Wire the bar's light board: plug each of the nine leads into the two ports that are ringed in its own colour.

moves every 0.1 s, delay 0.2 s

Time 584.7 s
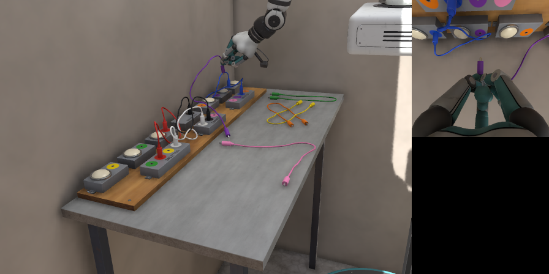C522 R515574612433566534426440470019t500523611i494505629m502507644r515483583l492499645e581441553

R511505483510479475500
R510508484511479474500
R510509485512479475500
R510510485512479475500
R510510485512480477500
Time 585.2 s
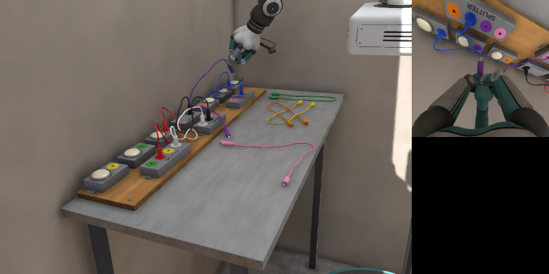C522 R521574603453584527425477438019t500523612i494505628m502507644r516483583l492499645e581434545

R509510485512480478500
R510512485513479478500
R510513485514478478500
R510514485514478479500
R511514484514477479500
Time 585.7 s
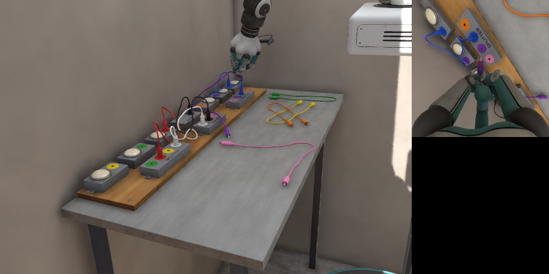C522 R526580596479592534454522414019t500523611i494505629m502507644r516483583l492499645e574434539

R511515484515476480500
R510516485515476481500
R511518485514475481500
R512519484514474482500
R514523482514474483500
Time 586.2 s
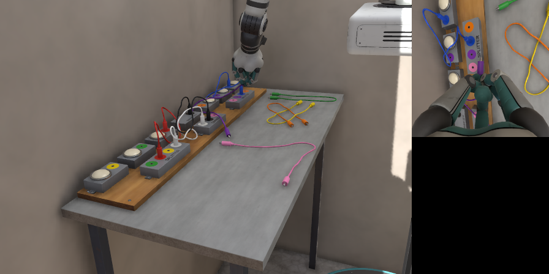C522 R532588589495585553506553415019t500523611i494505629m502507644r516483583l492499645e563439535

R514526482513474484500
R515536482510476486500
R515545482506480488500
R511537487502488492500
R505519495
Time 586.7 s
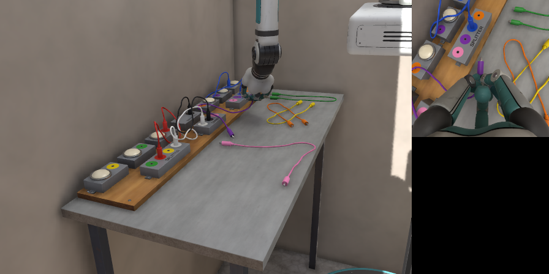C522 R538602580490573568558560445019t500523612i494505628m501507644r516483583l492499645e551455534

R501507499
R502504500
hold
hold
hold
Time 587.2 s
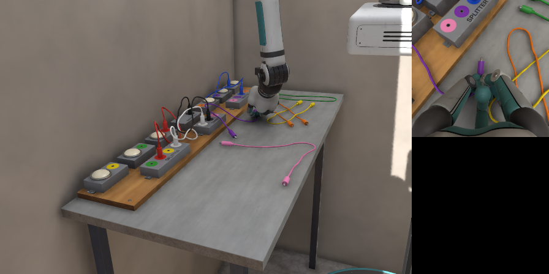C522 R540613577488572568568556453019t500523611i494505629m501507644r516483583l492499645e546466535

hold
hold
R501499501
hold
hold
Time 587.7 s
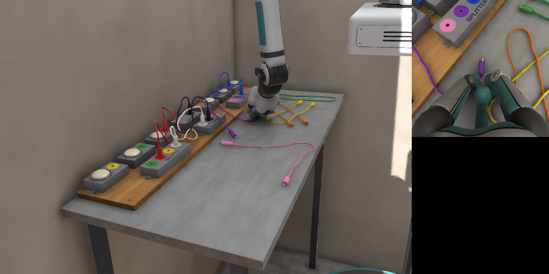C522 R540613577488572568568556452019t500523612i494505628m501507644r516483583l492499645e546466535

hold
Rt500499503i493499494m505507501l492497501
hold
Rt500500503m505507501l492498501
Rt500500502m506506500l492498500
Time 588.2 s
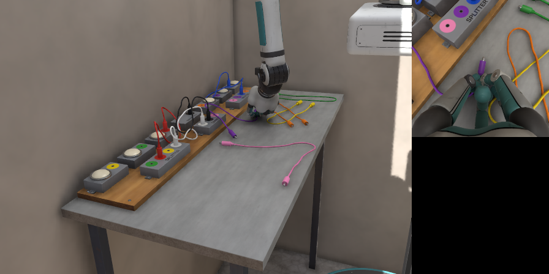C522 R540613577488572568568556452020t500522613i494505630m502509644r515483583l491498645e546466536

Rm506506500l492497500
Rm506506500l492497500
Rt500501499m506507500l492497499
Rm508509501l490497500
Rm508510502l489496501
